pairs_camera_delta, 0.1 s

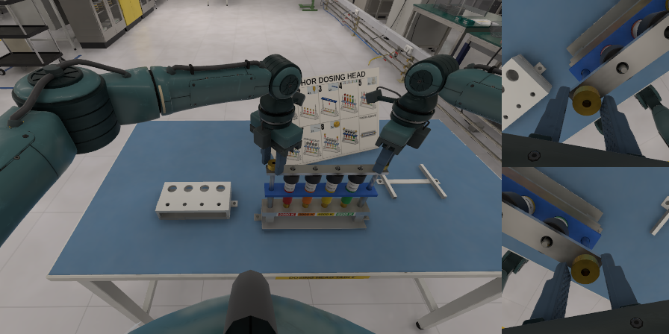R 310 -9 554, 0 71 70, 70 -50 51, 35. L 51 -7 553, 1 71 71, 61 55 -56, 35. Base. Head 0 45. Camera 608, 0 -71 -70

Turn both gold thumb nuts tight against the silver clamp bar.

R: position x=+0 y=-2 z=-1 rotation rx=+0.0 ry=-16.0 rz=-15.8 | L: position x=+1 y=-2 z=-1 rotation rx=+0.0 ry=-16.0 rz=-15.8 | base forward=+0 left=+0 turn_left=+0.0
